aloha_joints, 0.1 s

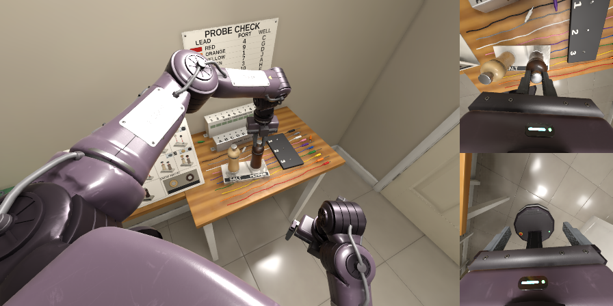R joints -3 2 -29 117 0 -114 30, 371 -57 165, 0 0 -100, 0 -100 0, 110. L joints 95 17 -129 47 -64 28 -17, 641 243 182, 0 0 -100, 61 -79 0, 23. Torso joints 867. Base. Head 33 49. Camera 121 44 755, 54 36 -76, 55 -84 0
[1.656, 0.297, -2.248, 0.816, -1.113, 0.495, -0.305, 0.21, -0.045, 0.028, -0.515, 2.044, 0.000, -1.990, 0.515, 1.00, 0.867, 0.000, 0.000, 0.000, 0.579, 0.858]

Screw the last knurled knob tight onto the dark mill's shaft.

[1.641, 0.296, -2.224, 0.796, -1.132, 0.482, -0.789, 0.13, -0.047, 0.029, -0.515, 2.040, 0.001, -1.984, 0.515, 1.00, 0.869, 0.000, 0.000, 0.000, 0.578, 0.859]
